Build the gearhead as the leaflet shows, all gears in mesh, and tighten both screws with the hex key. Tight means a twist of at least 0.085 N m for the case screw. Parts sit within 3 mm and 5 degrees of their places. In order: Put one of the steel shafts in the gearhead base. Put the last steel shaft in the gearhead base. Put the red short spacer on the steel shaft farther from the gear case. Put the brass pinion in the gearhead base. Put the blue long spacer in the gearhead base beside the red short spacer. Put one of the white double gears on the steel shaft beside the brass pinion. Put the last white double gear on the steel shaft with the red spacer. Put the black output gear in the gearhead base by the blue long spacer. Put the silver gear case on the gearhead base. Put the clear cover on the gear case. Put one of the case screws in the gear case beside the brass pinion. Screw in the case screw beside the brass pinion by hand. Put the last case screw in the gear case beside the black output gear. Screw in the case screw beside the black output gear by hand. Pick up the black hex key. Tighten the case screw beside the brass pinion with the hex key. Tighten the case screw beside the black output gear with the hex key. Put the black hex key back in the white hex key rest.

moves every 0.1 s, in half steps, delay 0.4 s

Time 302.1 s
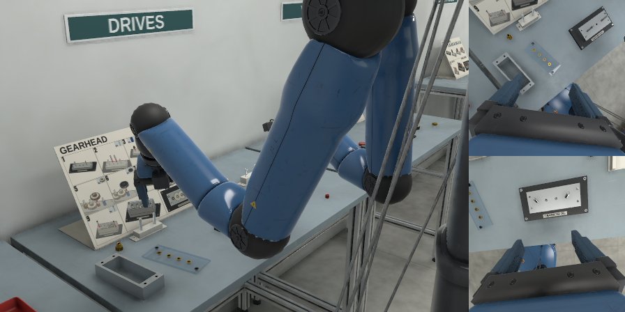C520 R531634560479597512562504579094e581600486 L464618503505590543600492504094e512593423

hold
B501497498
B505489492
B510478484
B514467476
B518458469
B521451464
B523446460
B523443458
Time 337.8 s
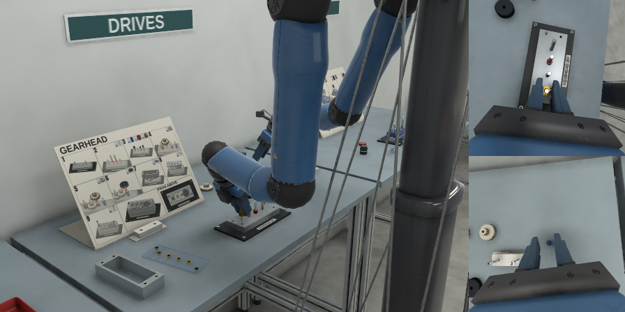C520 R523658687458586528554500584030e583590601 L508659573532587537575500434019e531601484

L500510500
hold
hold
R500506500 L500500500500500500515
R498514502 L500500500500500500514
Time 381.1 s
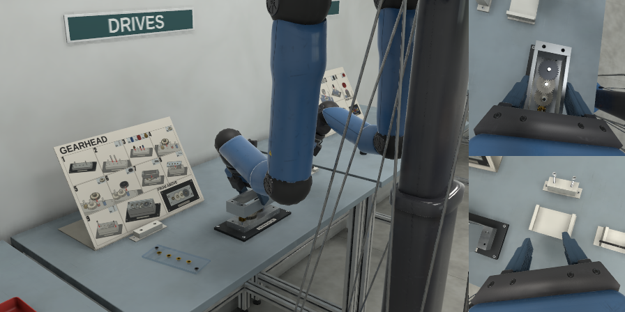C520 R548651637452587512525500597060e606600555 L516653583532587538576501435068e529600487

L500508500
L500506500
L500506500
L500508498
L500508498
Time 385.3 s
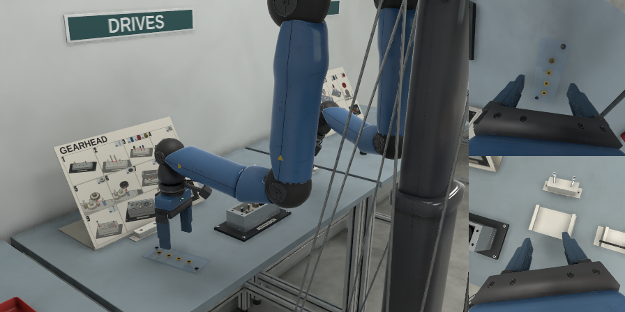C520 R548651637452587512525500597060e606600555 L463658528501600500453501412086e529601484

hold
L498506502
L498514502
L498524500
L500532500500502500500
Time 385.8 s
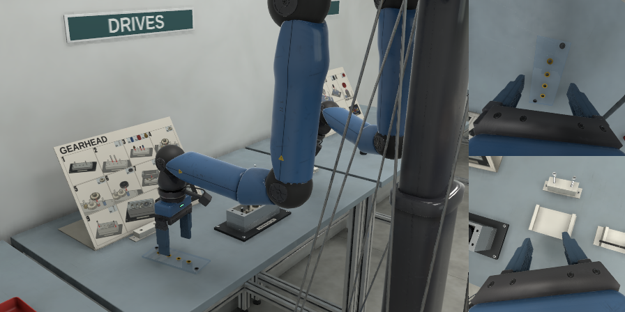C520 R548651637452587512525500597060e606600555 L463661528500600500452500412086e530601484

L500534500
L500530500
L500522500
L500512500
L500504500
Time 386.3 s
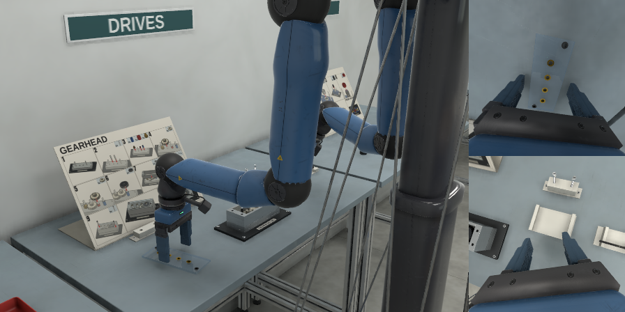C520 R548651637452587512525500597060e606600555 L463666528500600500452500412086e529601484

hold
L500500500500500500472
hold
hold
hold
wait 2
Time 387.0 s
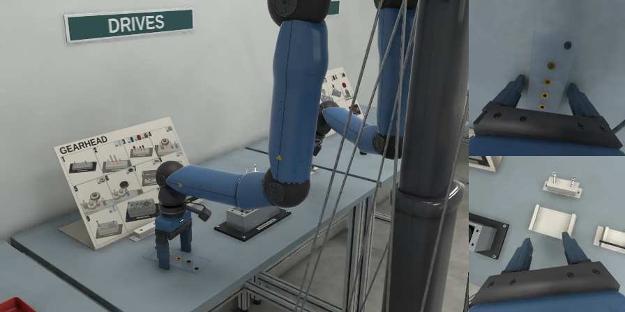C520 R548651637452587512525500597060e606600555 L462671528500600500451500413086e528600485

hold
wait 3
L502492500
L502482500
L505470503500496500500
L510460510500492500500
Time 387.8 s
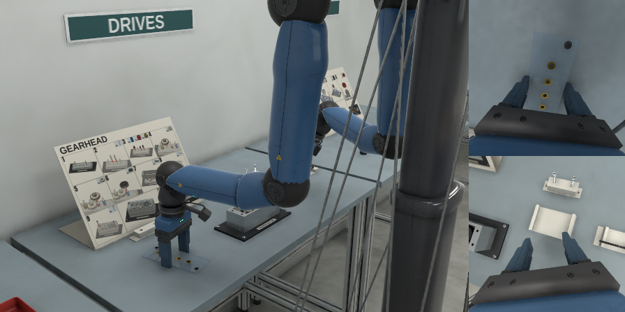C520 R548651637452587512525500597060e606600555 L462671528500600500451500413068e528600485

L523456524500482500500
L538456540500472500500
L552458554500462500500
L562462562500454498500
L567466567500450498500
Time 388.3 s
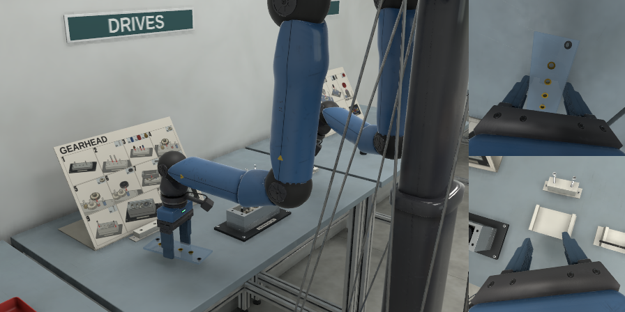C520 R548651637452587512525500597060e606600555 L464664530500600500456500410068e529601484

L567466569502450500500
L567470569502450500500
L567478569502448498500
L570486571502448498500
L572492572500448498500
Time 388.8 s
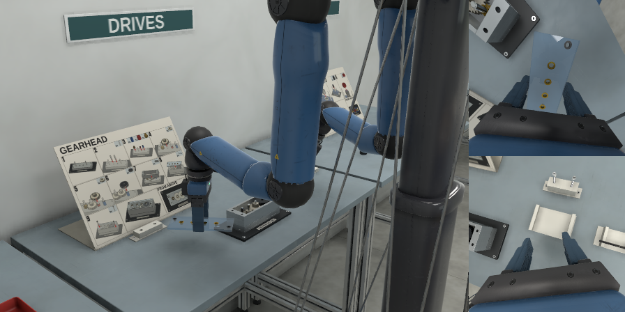C520 R548651637452587512525500597060e606600555 L480653546499600499495499400068e530601484

L572496572500446500500
L570498573502448500500
L565504568502452500500
L555510557500458498500
L540514540502470498500
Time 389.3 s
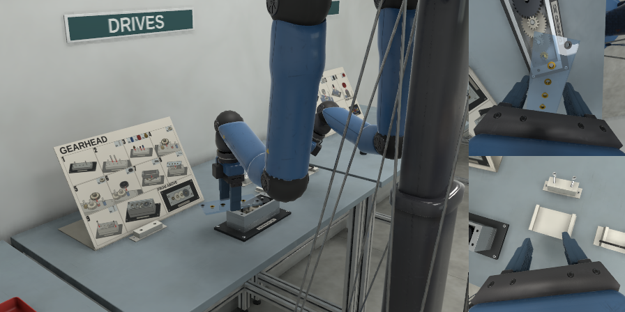C520 R548651637452587512525500597060e606600555 L500649565500600499544499410068e528600491

L523518526502482500500
L510518512500490500500
L503512504
hold
hold
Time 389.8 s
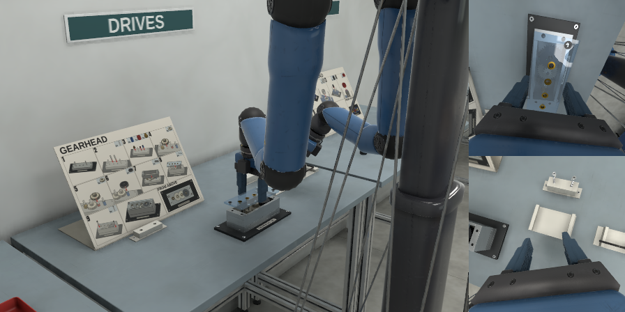C520 R548651637452587512525500597060e606600555 L514651580500600499573500432068e528598502

L500500500
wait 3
L500502500
L500506498
L500506498502502500500
L500506500
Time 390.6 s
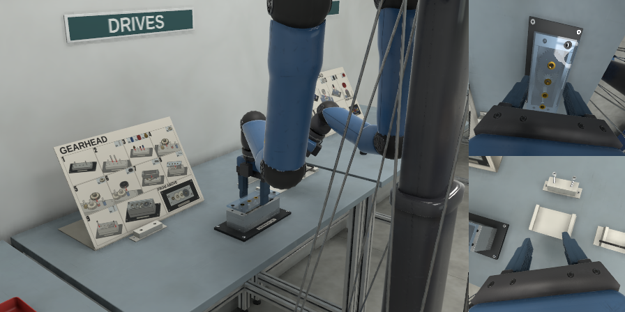C520 R548651637452587512525500597060e606600555 L515654581500600499576500435068e528598503

L500506500
L500506500
L500504500
L500502500
L500500500500500500500
